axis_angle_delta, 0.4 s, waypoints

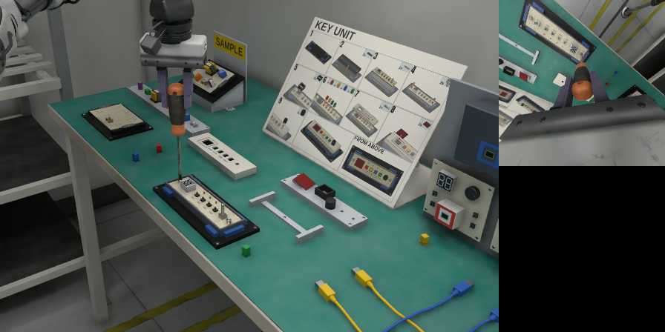R 565 -87 198, 1 2 -100, -75 66 0, 31. Base. Camera 101 -936 602, 52 70 -49, 81 -59 2

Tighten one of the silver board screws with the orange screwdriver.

position: 0.0 0.0 -0.3; rotation: -0.01 0.00 -1.00 48.4; gripper: 2.2
